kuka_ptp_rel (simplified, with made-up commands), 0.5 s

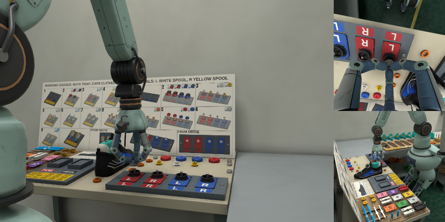R joints 3 23 123 1 25 -74, 384 -25 56, 1 0 -100, 34 94 0, 7, tips 0 -13 132, 10 6 132, -9 5 132. Torso joints 261. Base. Camera -264 -337 265, 95 31 -10, 30 -95 -4

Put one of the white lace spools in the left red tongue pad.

PTP_REL {A1 -0.06, A2 0.66, A3 -0.17, A4 0.00, A5 -0.50, A6 0.05}
GRIP(0.0)
